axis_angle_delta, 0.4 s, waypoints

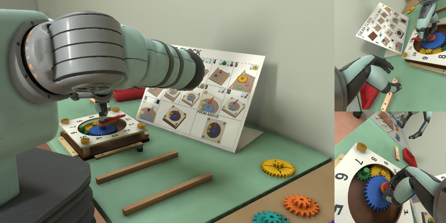R 469 78 58, 0 1 -100, 83 55 1, 0, tips 15 31 88, 16 48 89, 5 37 62. L 586 251 154, 1 -1 -100, -53 85 -1, 40, tips 13 -13 104, 20 -66 105, 5 -65 105. Base. Camera -313 -547 461, 84 42 -36, 44 -90 -2

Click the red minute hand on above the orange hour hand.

right position: 0.1 -0.1 0.0; rotation: -0.66 0.74 -0.08 0.6; thumb: 0.1 0.9 -0.3; index: 0.1 -0.8 -0.2; middle: 0.0 0.0 -0.3
left position: 0.3 0.1 -0.2; rotation: 0.33 0.94 -0.09 0.2; gripper: 4.0; thumb: 0.0 0.0 0.0; index: 0.0 0.0 0.0; middle: 0.0 0.0 0.0
base: 0.0 0.0 0.0
